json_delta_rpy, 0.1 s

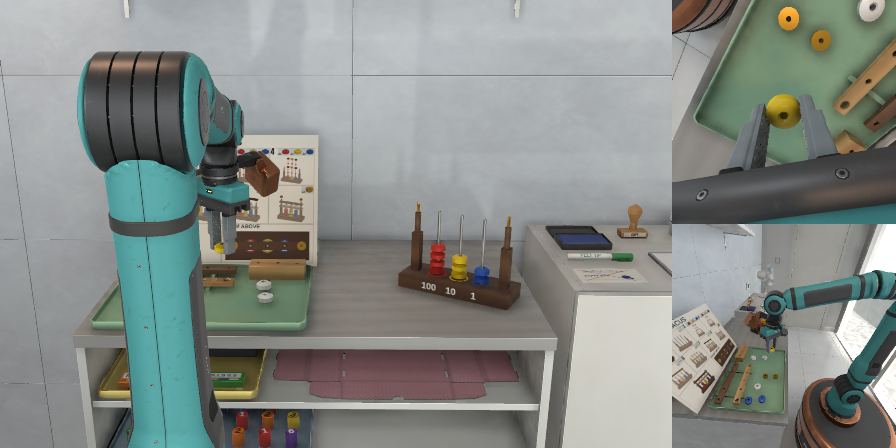R 521 150 137, 0 1 -100, 45 89 0, 29. Camera -659 -412 599, 91 27 -31, 28 -96 0

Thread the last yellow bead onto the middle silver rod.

{"arm": {"position": {"x": 10.9, "y": -20.3, "z": 5.1}, "rotation": {"roll": 0.1, "pitch": 0.0, "yaw": 0.7}, "grip": 0.00}}
